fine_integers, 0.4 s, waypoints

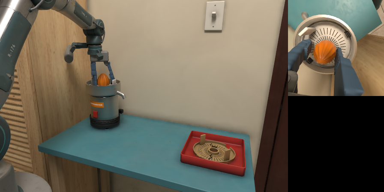R 648 18 213, 1 0 -100, -43 90 0, 66. Camera -249 -461 439, 92 26 -28, 27 -96 0
64791,1844,21299,-6967,30558,-43,6633

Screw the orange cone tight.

63401,772,21309,-15476,27283,-18,6633
